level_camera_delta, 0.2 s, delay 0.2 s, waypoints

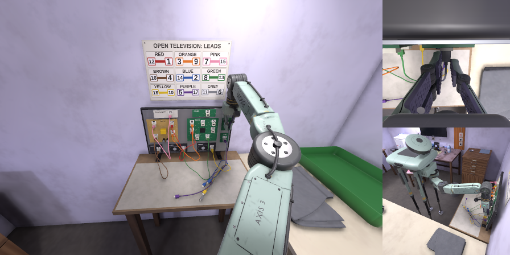R 206 316 637, 3 98 21, 100 -5 5, 13. Base. Head -3 27. Camera 561, 0 45 89, 100 0 0

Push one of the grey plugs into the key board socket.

R499501503500500500487 B500500500
